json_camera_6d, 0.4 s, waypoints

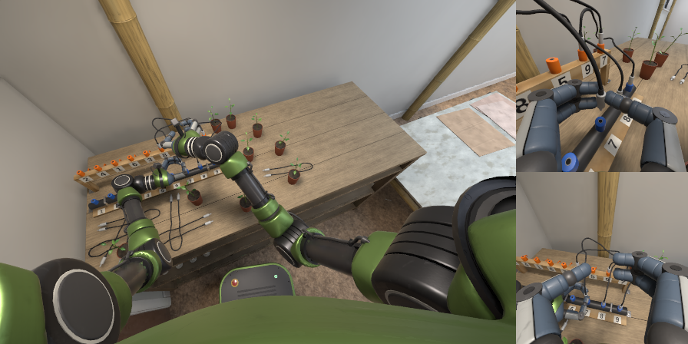R -271 -145 667, -51 -53 67, 81 -55 19, 27, tips 0 -23 129, 12 22 130, -12 22 130. L -330 -46 868, 51 -61 60, 84 49 -22, 5, tips 0 11 128, 12 -10 130, -12 -12 130. Base. Camera 1708, 0 -51 -86
{"right": {"position": [-0.271, -0.145, 0.667], "rotation": [-0.273, -0.644, -0.714, 0.814, -0.551, 0.185], "gripper": 0.027, "thumb": [0.000, -0.023, 0.129], "index": [0.012, 0.022, 0.130], "middle": [-0.012, 0.022, 0.130]}, "left": {"position": [-0.330, -0.046, 0.868], "rotation": [0.161, -0.621, -0.767, 0.844, 0.489, -0.219], "gripper": 0.005, "thumb": [0.000, 0.011, 0.128], "index": [0.012, -0.010, 0.130], "middle": [-0.012, -0.012, 0.130]}, "base": [0.000, 0.000, 0.000]}

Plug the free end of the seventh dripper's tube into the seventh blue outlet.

{"right": {"position": [-0.271, -0.146, 0.667], "rotation": [-0.273, -0.644, -0.714, 0.814, -0.550, 0.185], "gripper": 0.027, "thumb": [0.000, -0.023, 0.129], "index": [0.012, 0.022, 0.130], "middle": [-0.012, 0.021, 0.130]}, "left": {"position": [-0.330, -0.033, 0.890], "rotation": [0.164, -0.624, -0.764, 0.845, 0.488, -0.217], "gripper": 0.000, "thumb": [0.000, 0.002, 0.122], "index": [0.012, -0.003, 0.126], "middle": [-0.012, -0.004, 0.126]}, "base": [0.000, 0.000, 0.000]}
